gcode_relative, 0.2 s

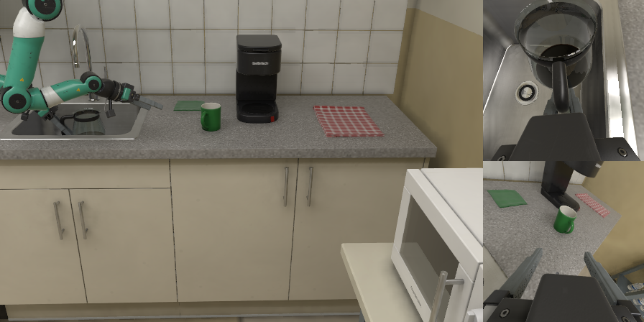R 305 -311 1048, 81 -30 -50, -16 -94 29, 80. L 161 45 895, 46 -36 -81, -62 -79 0, 17. Base. Camera -788 -1617 1644, 70 57 -44, 64 -77 1

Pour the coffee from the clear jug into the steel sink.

T2 G91 G1 X7.4 Y5.0 Z-1.6 A1.7 B-0.7 C-0.5 S0.0
